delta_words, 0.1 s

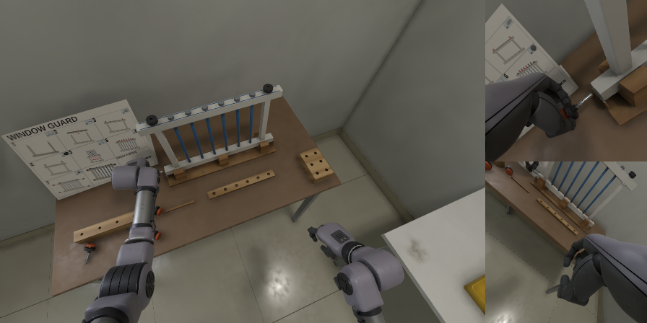R 249 736 118, 0 100 0, -45 0 89, 7, tips 16 31 108, 22 62 110, 5 44 74, -11 40 66, -27 38 59. L -389 791 390, -4 100 -1, 34 1 -94, 26, tips 15 -27 124, 22 -69 125, 5 -65 124, -12 -42 56, -28 -40 51. Base. Head -6 60. Camera 854, 0 87 50, 100 0 0

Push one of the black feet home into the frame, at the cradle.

R right 0t500500500i499499500m500500499r500500500l500500500 L right 5 up 1 away 1 cw 2 close 15t504475492i499515496m500510496r500501501l500500500 B500500500
